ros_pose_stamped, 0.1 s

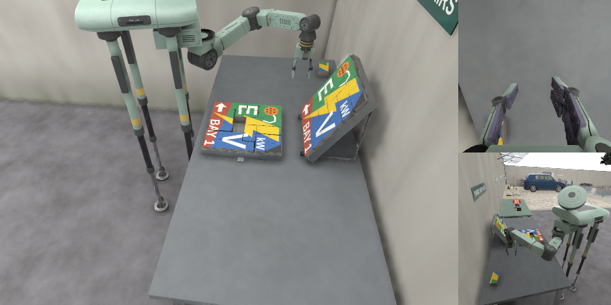R 706 -83 96, 0 0 -100, -94 33 0, 61. Base. Camera 187 -1343 858, 8 70 -71, 99 -13 -2
pose: {position: {x: 0.7061, y: -0.0826, z: 0.0961}, orientation: {x: 0.579, y: -0.815, z: 0.001, w: 0.002}}
gripper: {position: 0.0608}
base: {forward: 0.0000, left: 0.0000, turn_left: 0.000}

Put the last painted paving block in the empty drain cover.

pose: {position: {x: 0.7551, y: -0.0408, z: 0.0961}, orientation: {x: 0.575, y: -0.818, z: 0.000, w: -0.004}}
base: {forward: 0.0000, left: -0.0001, turn_left: 0.000}
